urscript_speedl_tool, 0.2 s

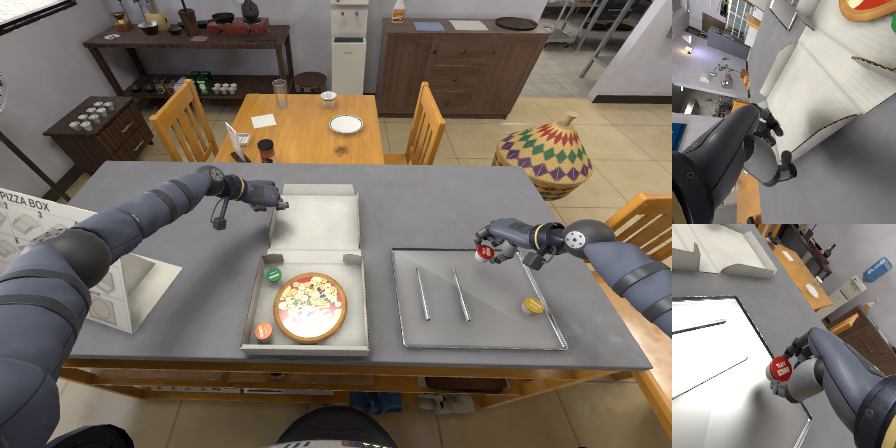R 386 585 394, -3 100 8, -49 -8 87, 19, tips 15 22 124, 15 70 125, 6 44 66, -10 41 58, -21 40 53. L -195 612 567, 0 91 42, -100 3 -5, 14, tips 17 -26 106, 17 -67 107, 6 -43 74, -10 -41 66, -21 -39 60. Base. Camera 679, 0 77 64, 100 0 0

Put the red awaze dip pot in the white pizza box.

speedl(in_tool([0.217, 0.104, 0.006, 0.00, 0.01, -0.19]), a=5) # right
rq_move(243) # right
set_thumb([0.000, 0.000, 0.000]) # right
set_index([0.000, 0.000, 0.000]) # right
set_middle([0.000, 0.003, -0.007]) # right
set_ring([0.000, 0.000, 0.000]) # right
set_little([-0.001, 0.002, -0.006]) # right
speedl(in_tool([0.000, 0.000, 0.000, 0.00, 0.00, 0.00]), a=5) # left
rq_move(217) # left
set_thumb([0.000, 0.000, 0.000]) # left
set_index([0.000, 0.000, 0.000]) # left
set_middle([0.000, 0.000, 0.000]) # left
set_ring([0.000, 0.000, 0.000]) # left
set_little([0.000, 0.000, 0.000]) # left
set_base([0.000, 0.000, 0.00])
